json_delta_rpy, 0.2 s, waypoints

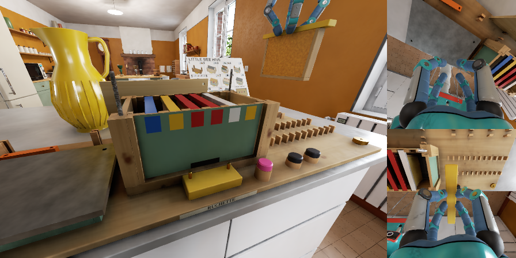R 433 -315 278, 0 -1 -100, -68 -74 0, 22, tips 0 -18 122, 17 0 122, 0 17 122, -18 0 122. L 409 167 260, 1 0 -100, 97 -22 1, 30, tips 0 22 123, 22 0 123, 0 -22 123, -22 0 123. Base. Head -17 24. Camera 165 -27 208, 87 -27 -41, -30 -96 0

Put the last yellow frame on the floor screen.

{"right": {"position": {"x": 1.1, "y": 59.7, "z": 23.9}, "rotation": {"roll": 0.2, "pitch": 0.1, "yaw": 0.0}, "grip": 0.06, "thumb": {"thumb_x": 0.0, "thumb_y": 19.6, "thumb_z": -11.7}, "index": {"index_x": -29.6, "index_y": 0.0, "index_z": -19.9}, "middle": {"middle_x": 0.0, "middle_y": -30.0, "middle_z": -20.7}, "ring": {"ring_x": 30.5, "ring_y": 0.0, "ring_z": -20.3}}, "left": {"position": {"x": 0.1, "y": 0.2, "z": 0.1}, "thumb": {"thumb_x": 0.0, "thumb_y": 0.6, "thumb_z": -0.1}, "index": {"index_x": 0.1, "index_y": 0.0, "index_z": 0.0}, "middle": {"middle_x": 0.0, "middle_y": -0.1, "middle_z": 0.0}, "ring": {"ring_x": -0.1, "ring_y": 0.0, "ring_z": 0.0}}, "base": {"forward": -0.1, "left": 0.0, "turn_left": 0.0}, "head": {"pan": 0.1, "tilt": 0.0}}
